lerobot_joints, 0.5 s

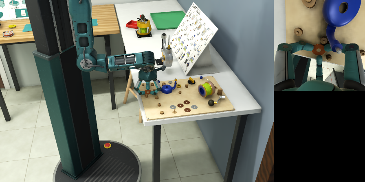R joints -38 -10 103 40 -89 96, 231 209 6, 0 0 -100, 54 -84 0, 33, tips 0 -27 136, 20 12 137, -21 12 136. Torso joints 745. Base. Camera 910 -818 883, -48 66 -57, 82 57 -3
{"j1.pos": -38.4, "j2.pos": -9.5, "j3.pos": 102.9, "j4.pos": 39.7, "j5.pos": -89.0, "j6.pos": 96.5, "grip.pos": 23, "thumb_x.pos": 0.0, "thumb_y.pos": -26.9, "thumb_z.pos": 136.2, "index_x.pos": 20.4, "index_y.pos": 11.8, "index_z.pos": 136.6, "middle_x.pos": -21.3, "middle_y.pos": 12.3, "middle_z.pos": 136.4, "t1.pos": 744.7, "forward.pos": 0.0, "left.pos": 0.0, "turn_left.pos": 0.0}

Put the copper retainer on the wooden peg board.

{"j1.pos": -38.4, "j2.pos": -9.5, "j3.pos": 105.0, "j4.pos": 39.7, "j5.pos": -90.6, "j6.pos": 97.9, "grip.pos": 29, "thumb_x.pos": 0.0, "thumb_y.pos": -29.9, "thumb_z.pos": 136.4, "index_x.pos": 25.7, "index_y.pos": 15.0, "index_z.pos": 136.5, "middle_x.pos": -25.7, "middle_y.pos": 14.5, "middle_z.pos": 136.4, "t1.pos": 744.7, "forward.pos": 0.0, "left.pos": 0.0, "turn_left.pos": 0.0}
